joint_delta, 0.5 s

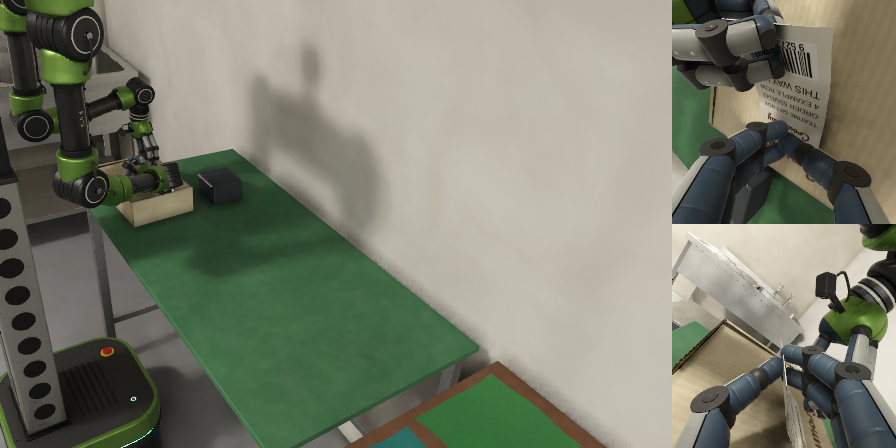R joints -28 -9 86 63 -82 -49, 318 150 147, 7 100 0, 69 -5 72, 0, tips 0 -7 144, 12 6 146, -12 4 146. L joints 3 -10 113 -7 -108 -86, 388 176 126, 3 -54 -84, -19 82 -54, 0, tips 0 4 145, 12 -5 146, -12 -6 146. Torso joints 795. Base. Camera -262 -1655 1071, 54 66 -52, 81 -58 9

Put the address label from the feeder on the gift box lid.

R501502497500500499500t500513494i500488494m500489495 L489499488502511513501t500498499i500502499m500501500 B500500500
